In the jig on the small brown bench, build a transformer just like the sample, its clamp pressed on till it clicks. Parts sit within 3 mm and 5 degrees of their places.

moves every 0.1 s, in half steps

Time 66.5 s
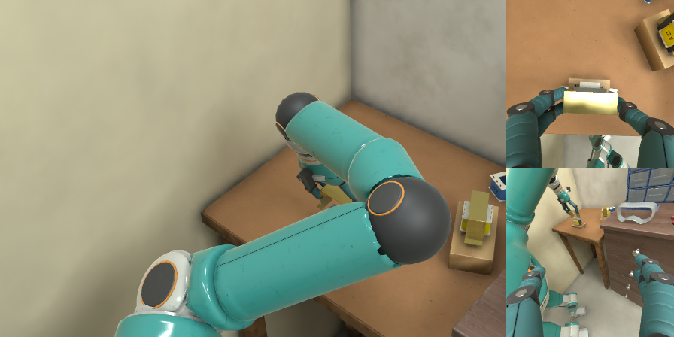C541 R530683312503545589598517487126t500425646i512574647m488574647e486675201 L514708464523595523571499429064t500542645i512461647m488461646e526637382

L509514509
L505516504
L502514501
L500514500
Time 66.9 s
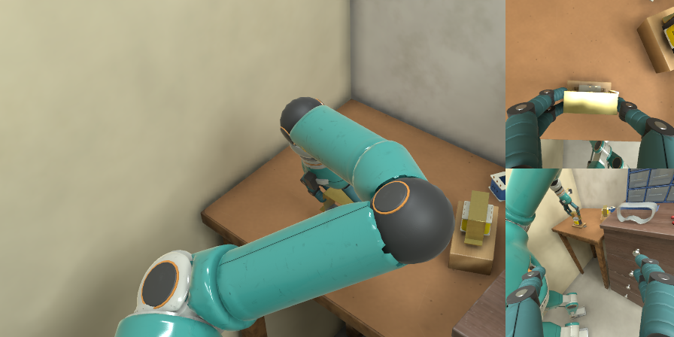C541 R530683312503545589598518487126t500425646i512574647m488574647e486675201 L515711465523595523571499430064t500542645i512461647m488461646e527639384

L500514500
L500512500
L500508500
hold
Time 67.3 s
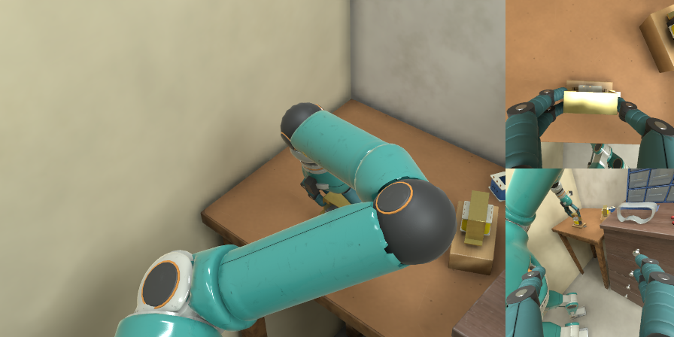C541 R530683312503545589598518487126t500425646i512574647m488574647e486675201 L515713465523595523571500430064t500542645i512461647m488461646e528640384

hold
hold
L498508499
L498516499
L498522499e501502507
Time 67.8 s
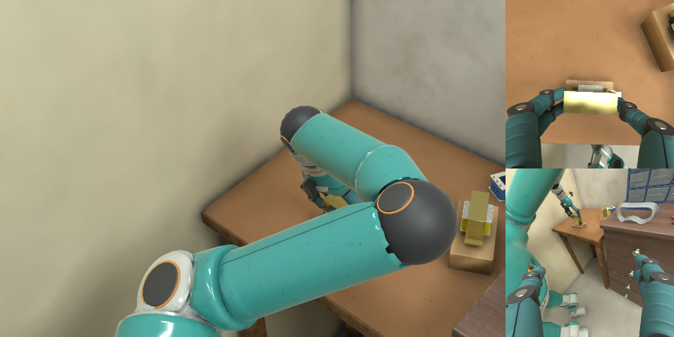C541 R530683312503545589598518487126t500425646i512574647m488574647e486675201 L515715465523594523571500429064t500542645i512461647m488461646e529641385

L498524499
L501522498
L500516500
L500514500
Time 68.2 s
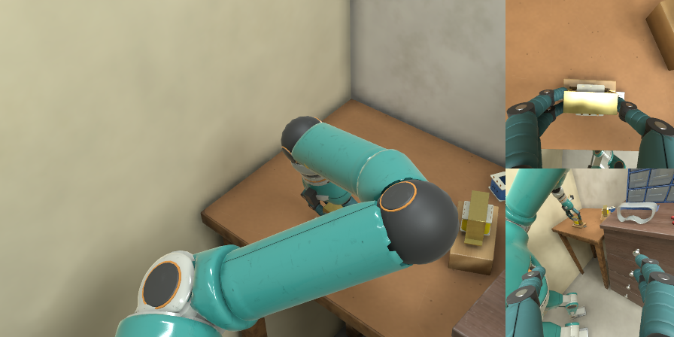C541 R530683312503545589598518487126t500425646i512574647m488574647e486675201 L515719464523594523571500430064t500542645i512461647m488461646e529642386

L500510500
L500506500
hold
hold
L500510500
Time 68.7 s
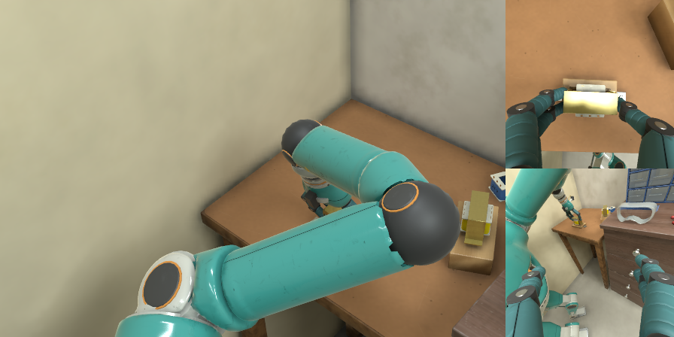C541 R530683312503545589598517487126t500425646i512574647m488574647e486675201 L515721465523594523571500429064t500542645i512461647m488461646e530643386

L500516500
L500522500
L500528500
hold
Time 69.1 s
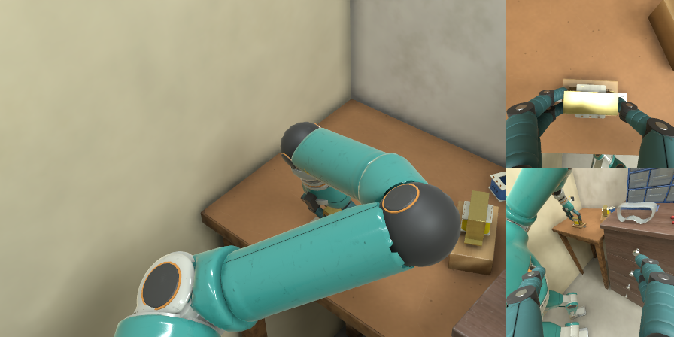C541 R530683312504545589598517487126t500425646i512574647m488574647e486675201 L515721465524594524571500429064t500542645i512461646m488461646e530644387

L501526498
hold
L501524498
L501516498
L501506498
L501498498
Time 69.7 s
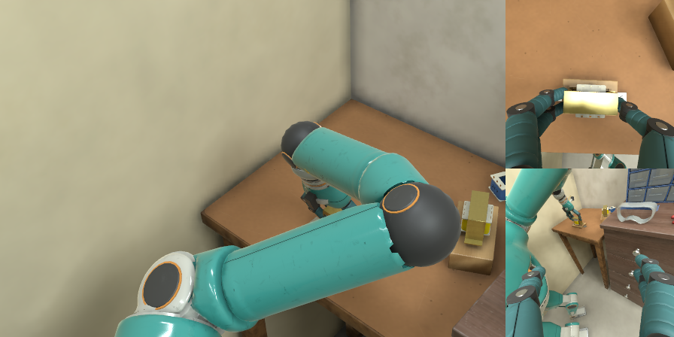C541 R530683312503545589598518487126t500425646i512574647m488574647e486675201 L515721465523594524571500430064t500542645i512461646m488461646e530644386

L501490498
L500490500
hold
hold
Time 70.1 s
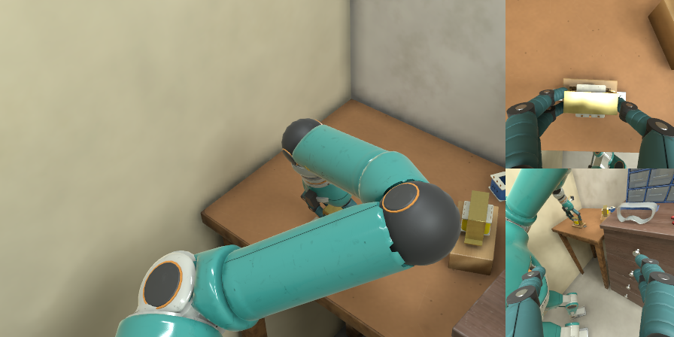C541 R530683312503545589598518487126t500425646i512574647m488574647e486675201 L514720465523595523571500429064t500542645i512461646m488461646e530643386

L501496498
L501498498
L501502498
L501502498t500470494i500523496m500524496
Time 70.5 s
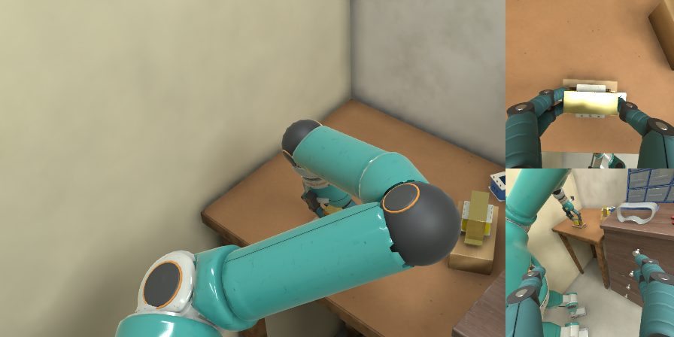C541 R530682312503545589598517487126t500425646i512574647m488574647e486675201 L515721465523594523571500430064t500542645i512461646m488461646e530644386

L501502498t500490499i500508499m500508499
Lt500501500i500499500m500499500
Lt500502500i500498500m500498500
Lt500503500i500498500m500498500
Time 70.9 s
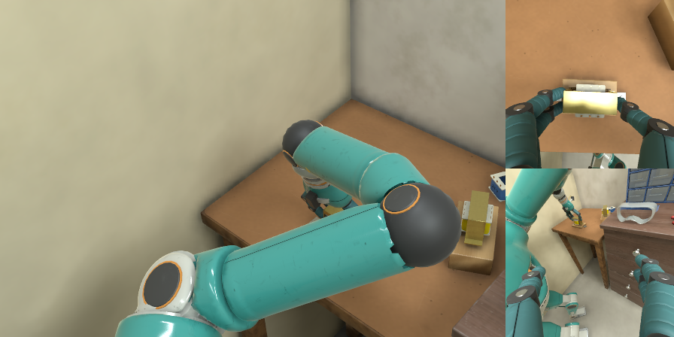C541 R530683312503545589598517487126t500425646i512574647m488574647e486675201 L515721465523594523571500429069t500544645i512458647m488458646e530644386

Lt500504500i500497500m500497500
Lt500508500i500490500m500490500
Lt500506500i500492500m500491500
Lt500504501m500495501
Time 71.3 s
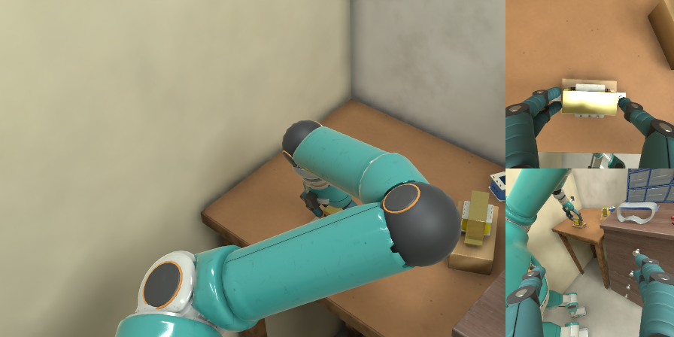C541 R530683312503545589598518487126t500425646i512574647m488574647e486675201 L515721464523594523571500429084t500551645i512450647m488450646e530644386

Lm500499500
L500498500
L499490502
L499476502
L497456501t500499500
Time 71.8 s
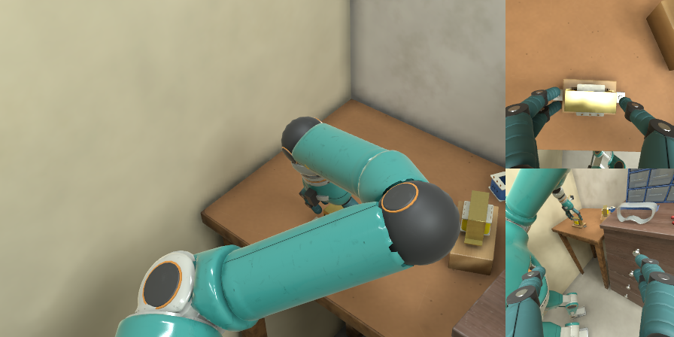C541 R530683312503545589598518487126t500425646i512574647m488574647e486675201 L515718465523594523571500430086t500552646i512449647m488450646e529642386

L492438503e477464492
L476428513501500498500e477460507
L458426522e491478524
L451438528e492482536
